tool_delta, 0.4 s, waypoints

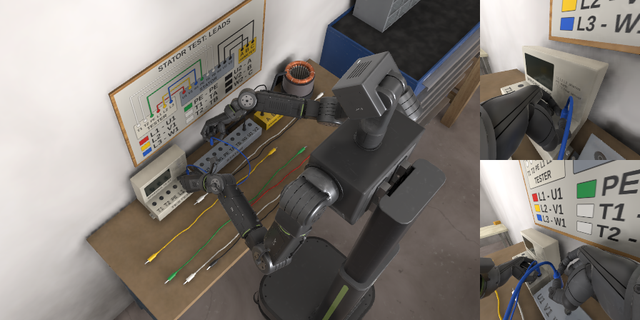R -95 1391 937, -18 70 -69, -97 0 26, 2, tips 16 28 91, 18 48 92, 6 38 53, -8 36 47, -19 35 43. L -181 1477 855, -20 70 69, 96 0 29, 1, tips 16 -29 90, 16 -48 91, 5 -38 53, -9 -36 47, -18 -35 43. Base. Camera 2383, 0 85 53, 100 -1 0

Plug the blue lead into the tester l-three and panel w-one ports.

R500499500500501500498t501513493i500489493m500500500r500500500l500500500 L501501500500500500507t500505500i499496500m500500500r500500500l501501501 B500500500
